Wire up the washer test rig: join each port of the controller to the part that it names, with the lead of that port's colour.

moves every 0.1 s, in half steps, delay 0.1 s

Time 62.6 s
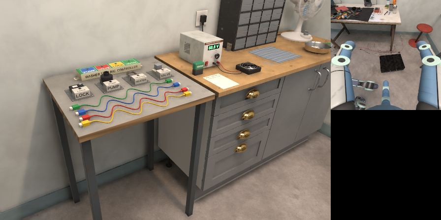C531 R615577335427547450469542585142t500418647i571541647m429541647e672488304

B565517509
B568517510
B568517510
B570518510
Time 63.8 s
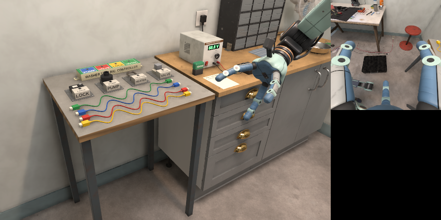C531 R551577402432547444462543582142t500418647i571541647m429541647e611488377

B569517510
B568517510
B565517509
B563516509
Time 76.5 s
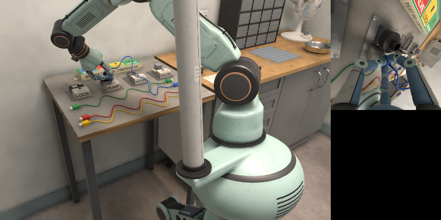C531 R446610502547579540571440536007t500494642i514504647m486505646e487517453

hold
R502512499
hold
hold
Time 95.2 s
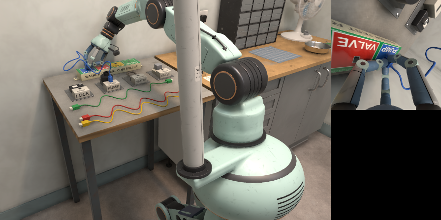C531 R418612536448578465432438461006t500497641i513505645m485507645e501544490

R498506499t500497500i502501500m498501500
R498498499t500495501i503502500m497502500
R501482502i503502500
R505466505i502502500m498502500
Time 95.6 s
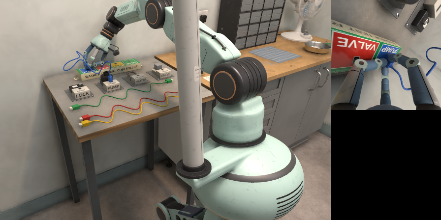C531 R418612536449578464432438461012t500494641i516506646m483508646e501544490

R511444503502506501500m500501500
R512428497499514502500t500494502i500502500m501500500
R513432480483530499500t500491504m501500501
R513452465464546491500t500490504i500502501m501501501
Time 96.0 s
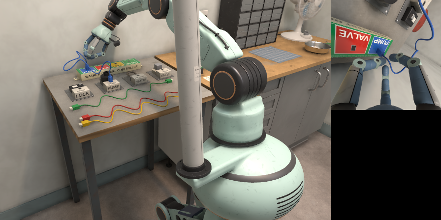C531 R420599536446577467430437467017t500490642i517508646m482509646e503535488

R515468456455552488500t500493503m500501501
R518476451453552486500t500495501
R520484445450552483500t500497501i500501500
R522488438447552482500
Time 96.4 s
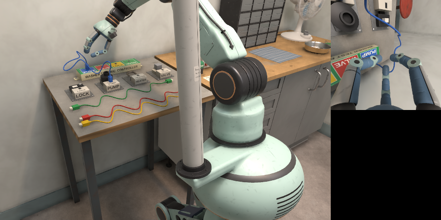C531 R424592526439571465421442518023t500481646i517510647m482510647e509521482

R523492433447550480500
R526494428446550478500
R525496427446548478500
R527498424446550478500
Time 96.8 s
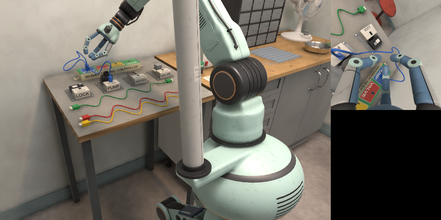C531 R429591511435566462431471566024t500480646i517510647m482510647e514510474

R527498424447548475500
R527498420445546474500
R526500422445544476500
R526502422447544475500
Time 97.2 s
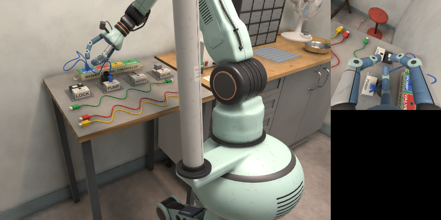C531 R434590494432562460459514590024t500480646i517510647m482510647e519501465

R527504420449544473500
R529508417446544471500
R527512420446542471500
R526518422446542469500
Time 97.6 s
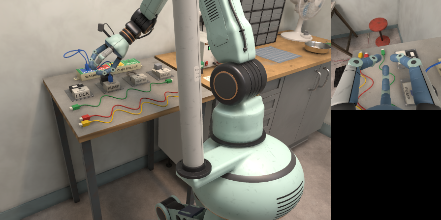C531 R440591476431559459496554584024t500480646i517510647m482510647e524494456

R526532422445542468500
R525548425447538465500
R518560439455528467500
R510566454465516472500
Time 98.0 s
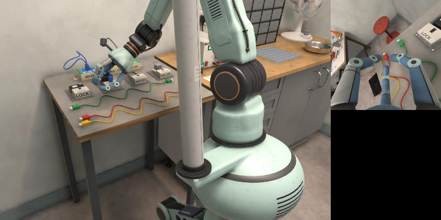C531 R446600459432559456534578552024t500480646i517510647m482510647e526492452

R503554466476506480500
R499536473486500487500
R498520484
R498510492
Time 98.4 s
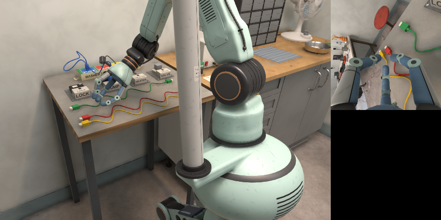C531 R446610452438560450547580538024t500480646i517510647m482510647e519496457

R499506496500498500500
hold
hold
hold
R488508493500498500500
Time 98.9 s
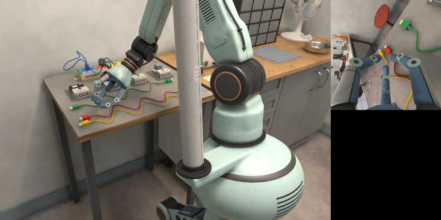C531 R446611452439560449547580538024t500480646i517510647m482510647e518497457

R473518487500494500500
R461528480500492500500
R459532472501492502500
R466528474
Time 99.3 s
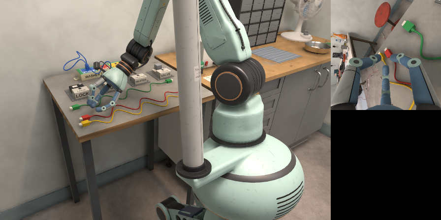C531 R441615449441560447545580540024t500480646i517510647m482510647e513500459

R478522481500498500500
R489516491
R497512497
R500506500
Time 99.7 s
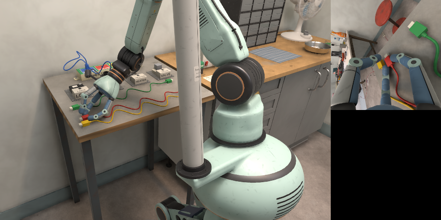C531 R436620444442560445544580541024t500480646i517510647m482510647e507504460

Ri501501500
Rm500501500
hold
Rt500506500i495498500m505499500
Rt500510500i492496500
Rt500505500i496499500m505498500
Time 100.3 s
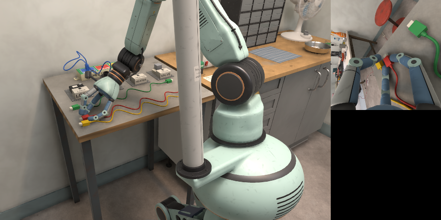C531 R436620444442560445544580541023t500481646i517509646m483509647e506505460

Rt500505500i501501500m500501500
Rt500502499i494498498m506498498
Rt500507496i488494494m512494494
Rt500511494i481490490m519491490
